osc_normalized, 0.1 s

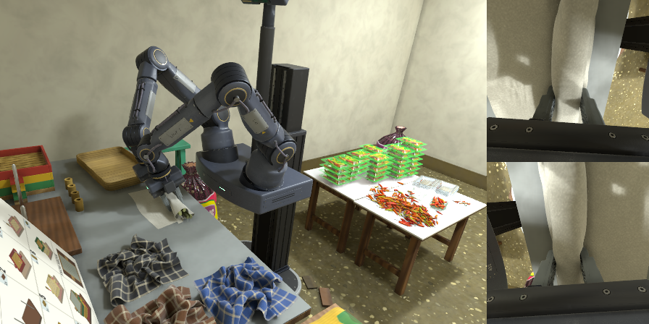R 390 -33 804, -35 2 -94, 94 -3 -35, 33. L 399 93 805, -34 1 -94, -94 4 34, 33. Base. Camera 836 997 1390, -57 -72 -39, -80 59 7

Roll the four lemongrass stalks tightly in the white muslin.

[0.000, 0.004, -0.012, -0.017, -0.098, -0.011, 0.45, 0.001, 0.005, -0.009, -0.005, -0.098, -0.001, 0.45, 0.000, 0.000, 0.000]
